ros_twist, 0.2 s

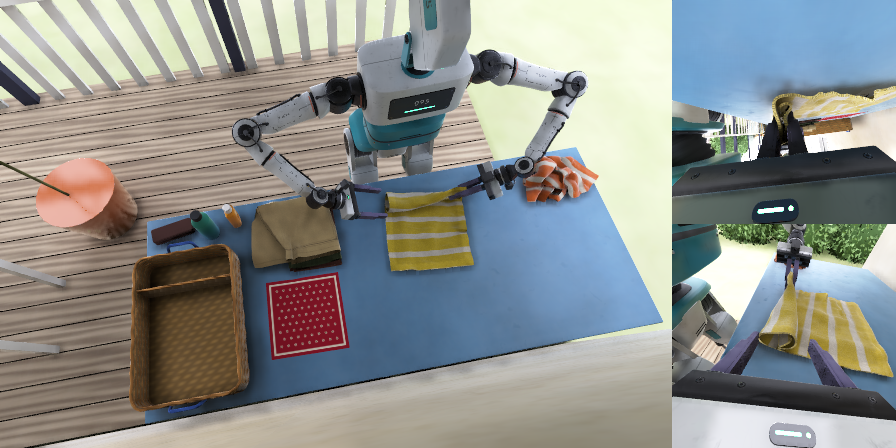R 315 -151 58, 4 87 -50, 100 -5 1, 92. L 331 123 33, -4 -87 -48, 100 -5 0, 11. Base. Camera 850 -400 1296, -37 6 -93, 22 98 -3

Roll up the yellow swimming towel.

right_twist: {linear: {x: -0.029, y: 0.163, z: -0.009}, angular: {x: 0.04, y: -0.02, z: 0.00}}
right_gripper: {position: 0.092}
left_twist: {linear: {x: 0.000, y: 0.000, z: 0.000}, angular: {x: 0.00, y: 0.00, z: 0.00}}
left_gripper: {position: 0.006}
cmd_vel: {linear: {x: 0.000, y: 0.000}, angular: {z: 0.00}}
